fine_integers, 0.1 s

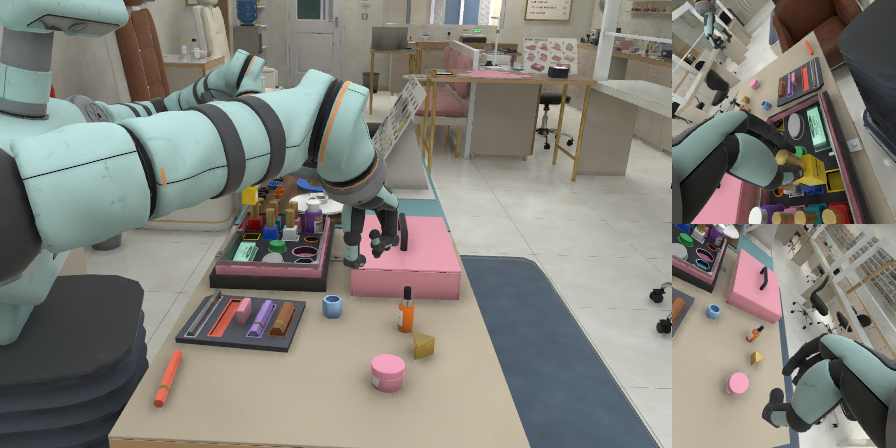R 499 -298 192, 0 0 -100, 76 65 0, 11, tips 14 23 90, 15 56 92, 5 37 62. L 404 238 152, -6 5 -100, -20 98 6, 12, tips 13 -28 105, 18 -52 105, 3 -51 105. Base. Camera 331 -881 466, 20 91 -35, 98 -21 2
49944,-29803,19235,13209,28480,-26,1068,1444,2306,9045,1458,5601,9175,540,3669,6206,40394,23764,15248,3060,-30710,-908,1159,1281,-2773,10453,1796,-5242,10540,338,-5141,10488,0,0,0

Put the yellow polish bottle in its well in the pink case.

49969,-29794,19216,13211,28486,-17,1041,1493,2252,9047,1456,5602,9170,541,3667,6180,40425,23791,14870,3056,-30703,-909,0,1333,-3576,10239,1749,-4667,10378,353,-4897,10395,5,-3,-1
